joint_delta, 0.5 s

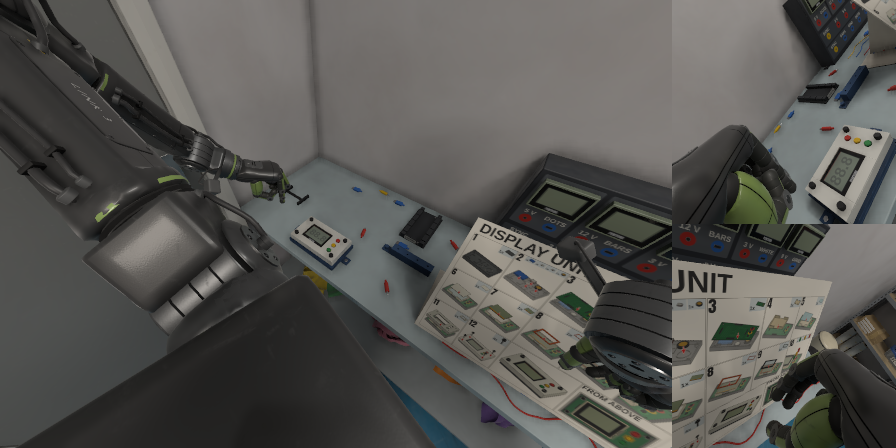R joints 110 23 -108 124 75 -100 139, 403 -101 202, 0 0 -100, 76 -65 0, 19, tips 15 30 124, 24 64 125, 6 64 125, -10 41 66, -22 39 59. L joints 22 134 -86 114 41 40 44, 222 524 176, 23 -7 -97, -93 27 -24, 0, tips 21 -44 81, 17 -48 125, 6 -44 74, -10 -40 66, -23 -39 59. Torso joints 431. Base. Head 53 49. Camera 68 65 598, 39 53 -75, 80 -60 0

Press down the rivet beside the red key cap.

done
